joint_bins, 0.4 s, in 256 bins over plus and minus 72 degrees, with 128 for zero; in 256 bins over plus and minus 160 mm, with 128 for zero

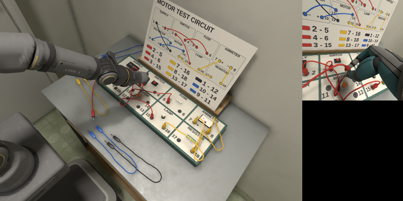R joints -7 21 -17 115 18 2 28, 562 -58 135, 29 30 -91, 73 -69 0, 2, tips 11 28 104, 14 46 105, 6 38 53. Torso joints 541. Base. Camera 217 -392 744, 42 33 -84, 67 -74 4

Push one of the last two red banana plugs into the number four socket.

158 149 158 122 122 93 149 0 128 128 128 128 128 128 128 128 128 128 128 128 128
